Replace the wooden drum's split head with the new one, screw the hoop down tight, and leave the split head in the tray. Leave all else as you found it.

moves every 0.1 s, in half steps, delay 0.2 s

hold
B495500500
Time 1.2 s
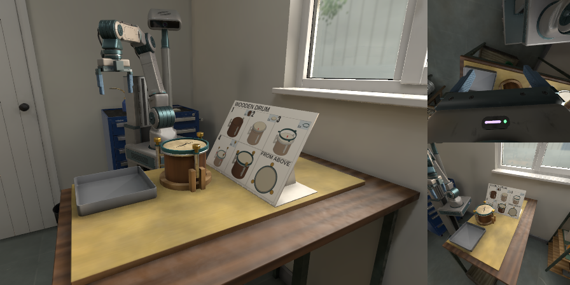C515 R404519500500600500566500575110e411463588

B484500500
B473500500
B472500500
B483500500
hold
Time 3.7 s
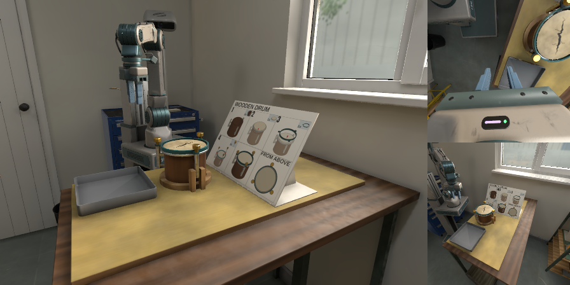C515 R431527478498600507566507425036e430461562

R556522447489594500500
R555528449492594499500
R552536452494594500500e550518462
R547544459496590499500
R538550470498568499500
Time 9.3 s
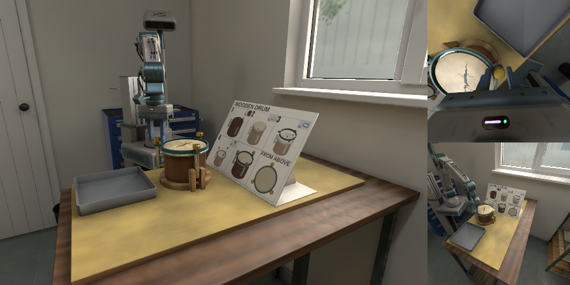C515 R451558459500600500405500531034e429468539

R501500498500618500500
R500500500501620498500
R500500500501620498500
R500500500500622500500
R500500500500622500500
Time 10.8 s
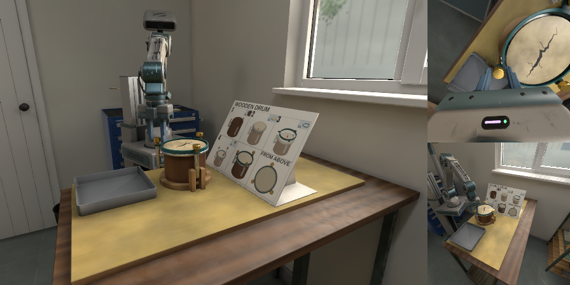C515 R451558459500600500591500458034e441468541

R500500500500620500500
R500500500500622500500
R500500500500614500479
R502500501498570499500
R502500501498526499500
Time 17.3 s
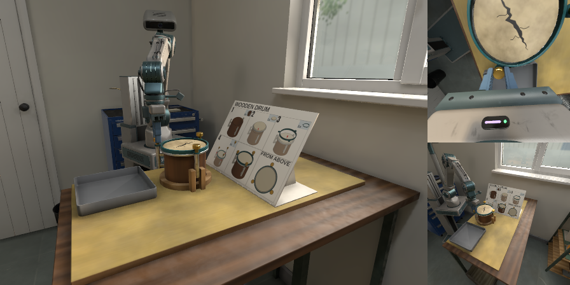C515 R451558459500600500558500419024e444468542

R501500498500378500500
R501500498499378502500
R501500498499378502500
R503500499499378502500
R503498499499380502500
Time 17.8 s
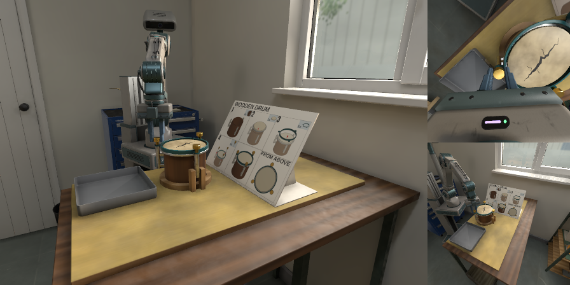C515 R451558459501600500596499528024e439468541

R503500499499380502500
R502500501499378502500
R502500501499378502500
R502498501499378502500
R504498501499378502500
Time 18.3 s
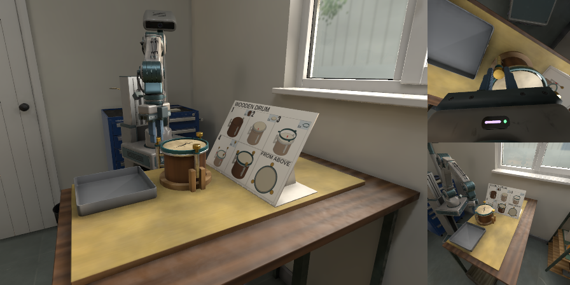C515 R450558459500600501517499599024e434468540

R504500501497380501500
R504500501500380500500
R504500500500378500500
R503500499500378500500
R502500501500406500500
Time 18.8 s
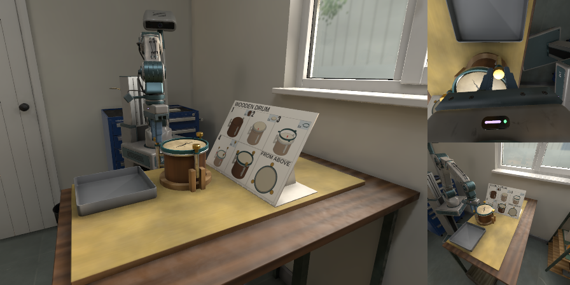C515 R451558459500600500418500558024e431468539

R502500501500454500500
hold
R502500501500498500500
hold
hold
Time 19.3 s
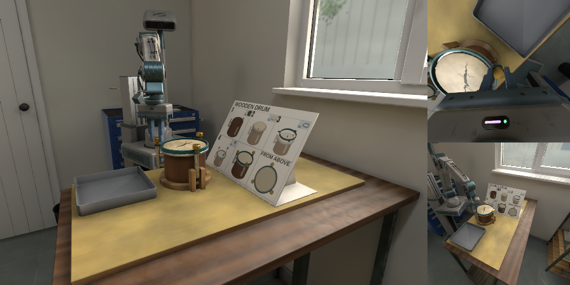C515 R451558459500600499404500529024e429468539

R504500501500502500510
hold
hold
hold
R497500501500528500500
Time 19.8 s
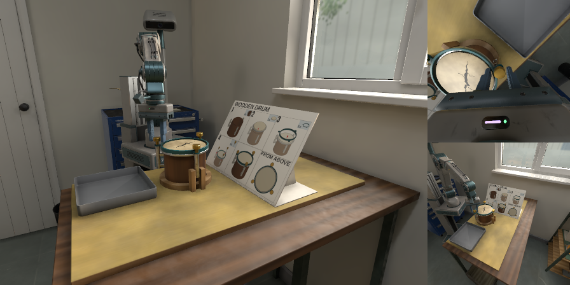C515 R451558459500600499404500529034e429468539

R498500499500574500500
R500498500501608498500
R500500500501620498500
R500500500500622500500
R500500500500622500500
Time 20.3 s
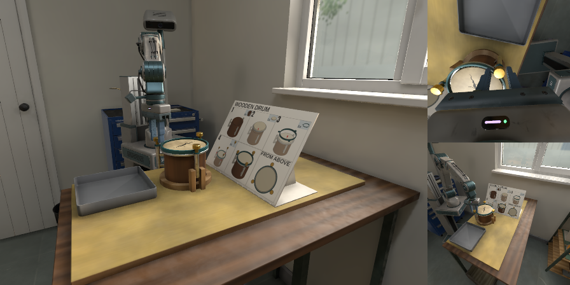C515 R451558459500600500455500589034e431467539

R500500500500620500500
R500500500501620498500
R500500500501620498500
R500500500500622500500
R500500500500622500500
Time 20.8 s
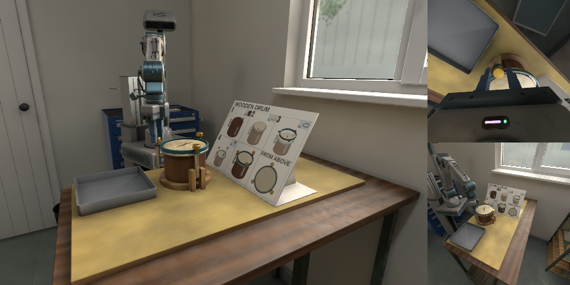C515 R451558459500600500551500586034e436468540

R502500501500620500500
R500500500500620500500
R500500500498622499500
R500500500498622499500
R499498502501620498500
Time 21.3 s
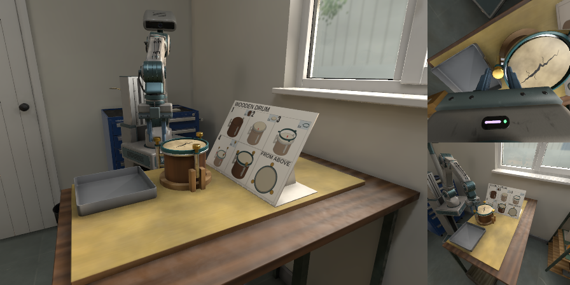C515 R451558459500600500600500491034e440468541

R500498500501620498500
R498500499500622500500
R500500500500622500500
R500500500500620500500
R500500500500594500479
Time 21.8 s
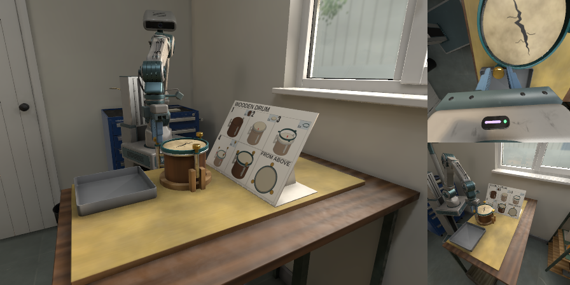C515 R451558459500600500535500406034e445469542

R500500500498546499500
R500500500498512499500
hold
R500500500500472500500
R500500500500426500500
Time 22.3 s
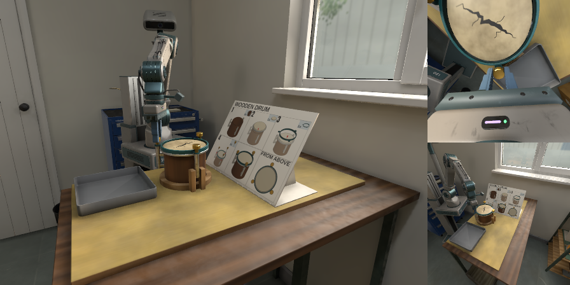C515 R451558459500600500495500400024e447469542

R500500500500392500500
R500500500500380500500
R500500500500378500500
R501500498499378502500
R501500498499380502500
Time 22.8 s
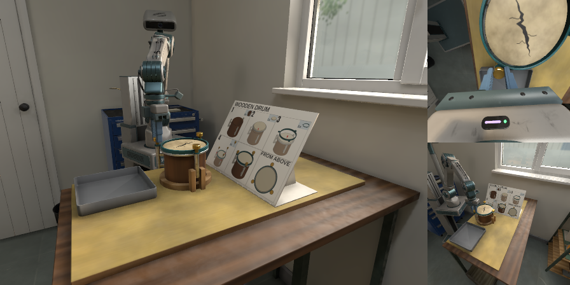C515 R451558459500600500575500434024e442468541

R501500498499380502500
R501500498499378502500
R503500499499378502500
R503500499499378502500
R503500499499378502500
